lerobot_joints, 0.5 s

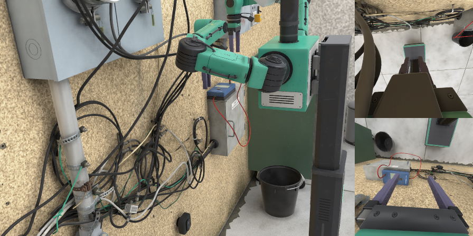R joints 3 141 -16 90 -39 83 167, 378 -389 1190, 0 1 -100, 0 100 1, 80. L joints 107 22 -82 112 110 -97 92, 377 -22 1129, 0 1 -100, -1 -100 -1, 24. Torso joints 821. Camera -192 1306 1550, 44 -82 -36, -89 -45 -8
{"right_j1.pos": 3.1, "right_j2.pos": 140.7, "right_j3.pos": -16.0, "right_j4.pos": 89.6, "right_j5.pos": -38.7, "right_j6.pos": 83.3, "right_j7.pos": 167.3, "right_grip.pos": 100, "left_j1.pos": 106.7, "left_j2.pos": 21.7, "left_j3.pos": -82.4, "left_j4.pos": 111.8, "left_j5.pos": 109.8, "left_j6.pos": -97.1, "left_j7.pos": 91.9, "left_grip.pos": 30, "t1.pos": 821.2}

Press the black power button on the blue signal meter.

{"right_j1.pos": 2.6, "right_j2.pos": 140.4, "right_j3.pos": -16.1, "right_j4.pos": 89.0, "right_j5.pos": -38.8, "right_j6.pos": 83.2, "right_j7.pos": 167.0, "right_grip.pos": 100, "left_j1.pos": 105.8, "left_j2.pos": 36.4, "left_j3.pos": -83.0, "left_j4.pos": 130.6, "left_j5.pos": 110.4, "left_j6.pos": -93.8, "left_j7.pos": 95.6, "left_grip.pos": 30, "t1.pos": 821.4}
